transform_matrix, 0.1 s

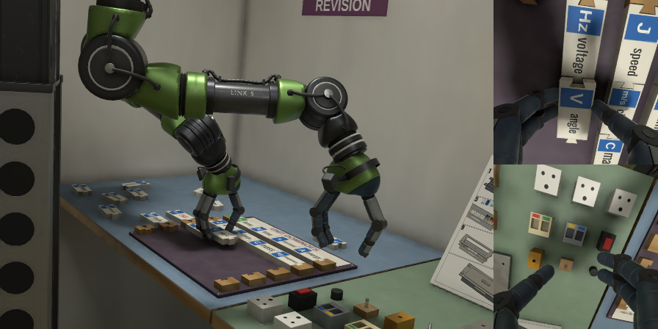R 430 -312 134, -1 0 -100, -68 73 1, 52, tips 0 -35 146, 12 34 147, -12 34 147. L 286 67 30, 0 0 -100, 92 39 0, 35, tips 0 26 145, 12 -26 147, -12 -26 147. Base. Camera 35 -1212 449, 23 95 -20, 97 -22 7
right matrix: -0.730 -0.684 -0.006 0.430 -0.684 0.730 0.004 -0.312 0.002 0.007 -1.000 0.134; gripper: 0.052; thumb: 0.000 -0.035 0.146; index: 0.012 0.034 0.147; middle: -0.012 0.034 0.147
left matrix: -0.391 0.920 0.000 0.286 0.920 0.391 0.004 0.067 0.004 0.002 -1.000 0.030; gripper: 0.035; thumb: 0.000 0.026 0.145; index: 0.012 -0.026 0.147; middle: -0.012 -0.026 0.147
base: 0.000 0.000 0.000

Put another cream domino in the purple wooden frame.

right matrix: -0.730 -0.684 -0.007 0.430 -0.684 0.730 0.004 -0.312 0.002 0.008 -1.000 0.134
left matrix: -0.391 0.920 0.000 0.286 0.920 0.391 0.004 0.067 0.004 0.002 -1.000 0.021; gripper: 0.021; thumb: 0.000 0.021 0.144; index: 0.012 -0.021 0.145; middle: -0.012 -0.022 0.145
